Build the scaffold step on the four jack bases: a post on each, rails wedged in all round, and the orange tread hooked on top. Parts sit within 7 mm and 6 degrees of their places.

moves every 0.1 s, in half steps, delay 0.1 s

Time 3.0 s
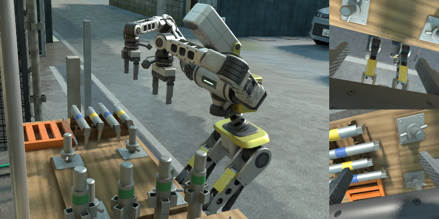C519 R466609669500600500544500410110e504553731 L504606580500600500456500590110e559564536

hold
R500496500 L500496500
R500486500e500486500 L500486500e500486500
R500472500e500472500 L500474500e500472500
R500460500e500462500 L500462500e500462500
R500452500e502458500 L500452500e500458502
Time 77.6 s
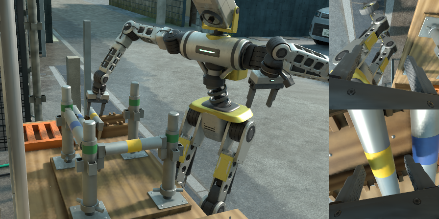C519 R417677703483598508410487459064e462562721 L588596545492597525405500470070e658564550

R500536500
R500518500
hold
hold
R500500502502500500460
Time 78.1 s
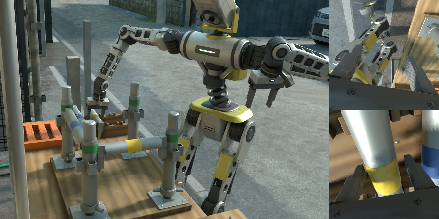C519 R417683703483598507410487459064e458567716 L588596545492597525405500470070e658564550

R500500500502500500460
R500500500500500500460
R500500500500500500490
R500498500500500500490
R500484500500500500490
R500464500
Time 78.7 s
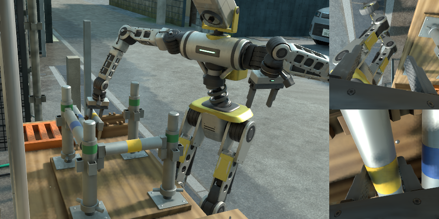C519 R417683703483598508410488459042e458567716 L588596545492597525405500470070e658564550

R498434500
R499406496
R503392492500496500500e555456549
R507390481500492500500e557464545
R511398462500482500500e545470530
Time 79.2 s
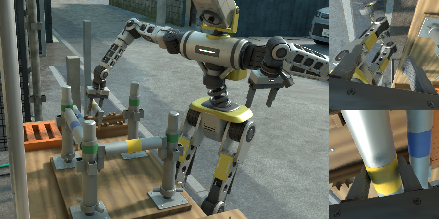C519 R417665702483598508410488458042e467558725 L588596545493597525405500470070e658564550

R517404445502474500500e531480518
R521410433502468498500e524488515
R520412427502466500500
R520416427502466500500
R522416426502466500500
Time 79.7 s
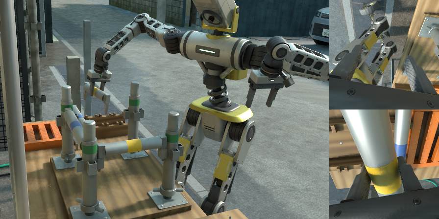C519 R421640688482598506423489437042e476553731 L588596545493597525405500470070e658564550

R522416426502466498500
R522416426504464497500
R522416424502464500500
R522414426502466500500
R522414426502466498500
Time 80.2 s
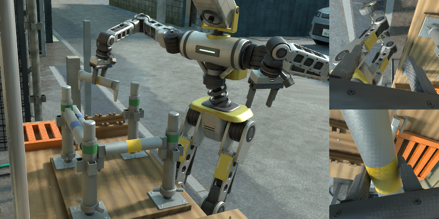C519 R427619669482598502447492416042e473554729 L588596545493597525405500470070e658564550

R522416426502466498500
R522418424502466500500
R522420424502464500500
R524432422504464499500
R524446422504464499500
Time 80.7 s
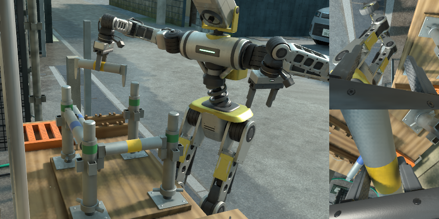C519 R433597649483598499477495403042e459560718 L588596545493597525405500470070e658564550

R525466420502462498500
R525478420502462498500e456516415
R526486422502462500500e464506416
R526490422502462500500e471494423
R526490422502464500500e478486428 Le500504500
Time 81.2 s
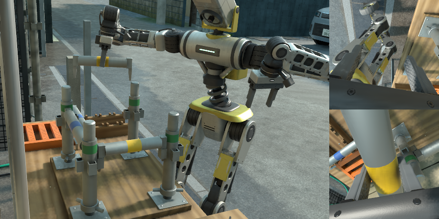C519 R440589628485599496512498401042e446566695 L588596545493597525405500470070e658564550

R524488424502466500500e485476433 Le500500498
R520490439502470500500e490476445
R514492458502478500500e495480462
R507494479e498488484
R503494494e499494496
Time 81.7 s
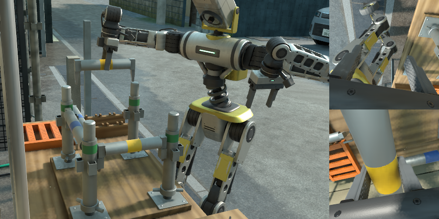C519 R445587610487599495540501408042e442561679 L588596545493597525405500470070e658564550

Re500498500
hold
R500498502
R495518511e503498522
R491542521500498500500e506504542
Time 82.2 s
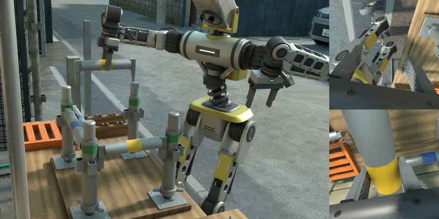C519 R445587610487599494541500409042e442561678 L588596545492597525405500470070e658564550

R486564532e509514551
R485580536e512522555
R485586538e514522555
R485584538
R488570530
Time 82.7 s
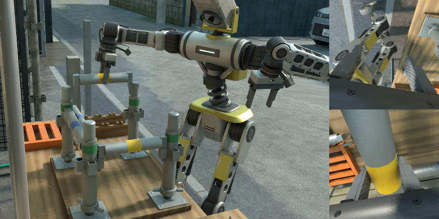C519 R442606617487599494542500409042e445565692 L588596545493597525405500470070e658565550

R491558521
R495548511
R501546504
R502544502
R500544500
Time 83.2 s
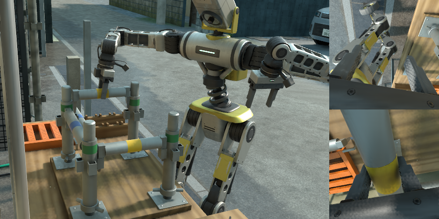C519 R439623622487599494542500409042e447568698 L588596545492597525405500470070e658565550

R500546500
R502546500
R502542502
R500534500
R500518500
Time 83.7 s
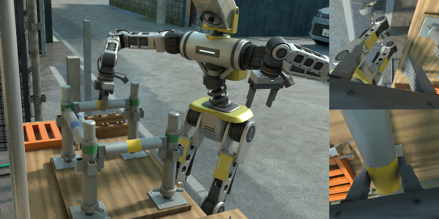C519 R439637622487599494542500409042e447571697 L588596545493597525405500470070e658565550

R502506502502500500500
hold
hold
R502506502502500500522
R502504502
R500500500
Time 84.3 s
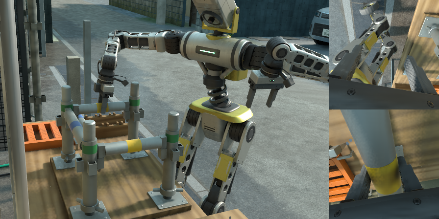C519 R439639622487599494541500409054e447572697 L588596545492597525405500470070e658565550

R500492500
R500480500
R500466502
R495438511500496500500
R489420522502488500500
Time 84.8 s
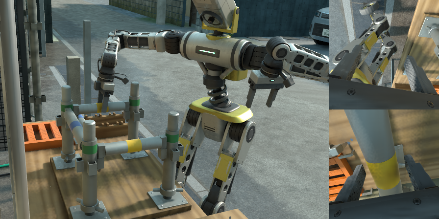C519 R439635622487599495541501409064e447571697 L588596545492597525405500470070e658565550

R479438537504476499500
R469472553504466501500
R464498561504462501500
R464512561504462501500
R466526561504462501500
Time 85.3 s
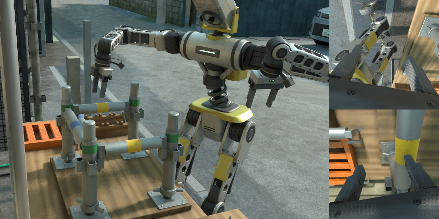C519 R433623633487599494562504421064e452566708 L588596545492597525405500470070e658565550

R466538561506462503500
R464544561506460503500
R464546561504460501500
R464546563504462501500
R466546561505462503500
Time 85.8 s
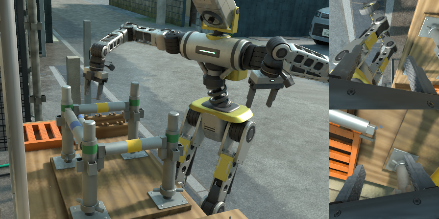C519 R424633650488599494585508448064e459564718 L588596545492597525405500470070e658565550

R466546561506460503500
R466546561506460503500
R464548561504462501500
R464546561504462501500
R464546561505460503500
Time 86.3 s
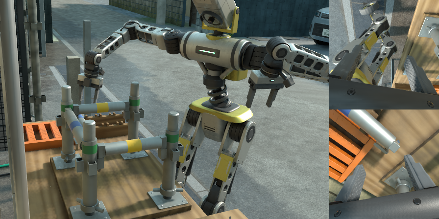C519 R414645667488599494598511482064e463562721 L588596545492597525405500470070e658565550

R466546561506460503500
R466546561506462501500
R466546559504462501500
R464546559505460503500
R468544559505462503500
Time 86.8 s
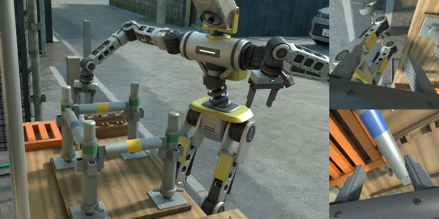C519 R405658683488599494598512518064e461563720 L588596545492597525405500470070e658565550

R474536548504470501500
R481526535504478501500
R488512518502488502500
hold
hold
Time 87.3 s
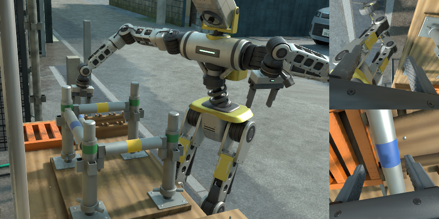C519 R399666694488599495590513541064e458566716 L588596545492597525405500470070e658565550

hold
R500522498
R500546498500498502500
R500564500
R500568502500500500500
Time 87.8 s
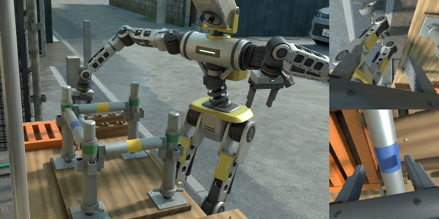C519 R399673694487599495590514542064e456568714 L588596545492597525405500470070e658565550

R500556500
R500538500e486520474
R500518500
hold
hold
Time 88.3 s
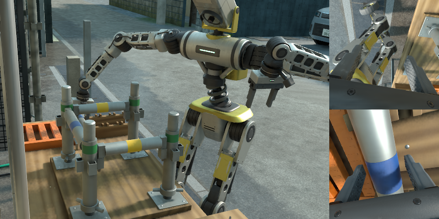C519 R399684694488599494590514542064e452575707 L588596545492597525405500470070e658564550

R500500500500500500460
R500500500500500500460
R500500500500500500460
R500500500500500500490
R500498500500500500490
R500484500500500500490
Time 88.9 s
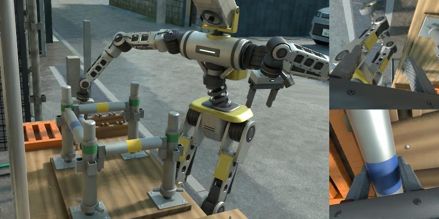C519 R399684694488599494590514542042e452575707 L588596545492597525405500470070e658564550

R500464500
R500432500
R500402498
R503388495
R509386489
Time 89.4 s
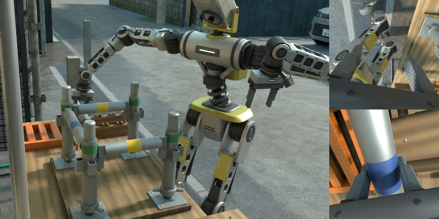C519 R399669694488599495590513542042e456568714 L588596545493597525405500470070e658564550

R519390475
R529396462500500498500
R536400451e532486530
R539402448
R539404446498500498500
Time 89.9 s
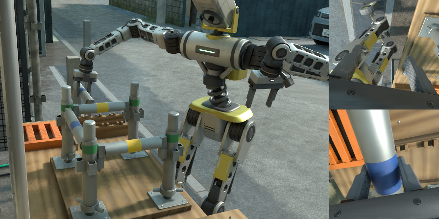C519 R406641685488599496590513542042e467559725 L588596545493597525405500470070e658564550

R541404448
R541404446499500496500
R543406444
R546414437
R553424430499498496500
